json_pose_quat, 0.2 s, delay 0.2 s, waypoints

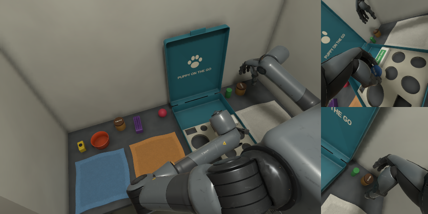R 556 -324 178, 0 1 -100, 99 -14 -1, 80, tips 17 -2 124, 28 94 125, 6 95 125, -17 95 121. L 383 -32 137, 1 1 -100, -76 65 0, 35, tips 17 -19 124, 26 -71 124, 6 -71 125, -14 -43 56. Base. Camera 6 382 930, 61 -23 -76, -44 -89 -9
{"right": {"position": [0.556, -0.324, 0.178], "rotation": [0.004, -0.755, -0.655, 0.000], "gripper": 0.080, "thumb": [0.017, -0.002, 0.124], "index": [0.028, 0.094, 0.125], "middle": [0.006, 0.095, 0.125], "ring": [-0.017, 0.095, 0.121]}, "left": {"position": [0.383, -0.032, 0.137], "rotation": [0.004, -0.416, 0.909, 0.002], "gripper": 0.035, "thumb": [0.017, -0.019, 0.124], "index": [0.026, -0.071, 0.124], "middle": [0.006, -0.071, 0.125], "ring": [-0.014, -0.043, 0.056]}, "base": [0.000, 0.000, 0.000]}

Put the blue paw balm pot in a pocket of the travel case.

{"right": {"position": [0.556, -0.323, 0.178], "rotation": [0.002, -0.750, -0.661, 0.000], "index": [0.028, 0.095, 0.125]}, "left": {"position": [0.326, -0.090, 0.136], "rotation": [0.004, -0.384, 0.923, 0.002], "gripper": 0.020, "thumb": [0.018, -0.028, 0.122], "index": [0.026, -0.067, 0.124], "middle": [0.006, -0.067, 0.124], "ring": [-0.013, -0.042, 0.056]}}
